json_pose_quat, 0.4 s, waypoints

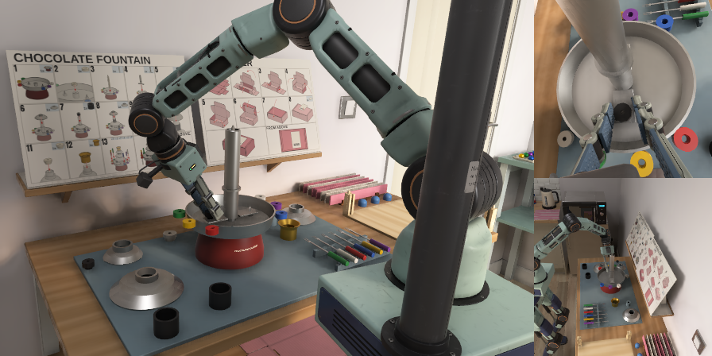R 529 193 983, 20 -52 -83, -94 -35 0, 30. Base. Camera -390 497 1358, 86 -42 -29, -42 -90 5
{"arm": {"position": [0.529, 0.193, 0.983], "rotation": [0.167, 0.786, -0.545, 0.241], "gripper": 0.030}, "base": [0.000, 0.000, 0.000]}

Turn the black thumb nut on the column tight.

{"arm": {"position": [0.528, 0.210, 0.983], "rotation": [0.170, 0.783, -0.548, 0.242], "gripper": 0.029}}
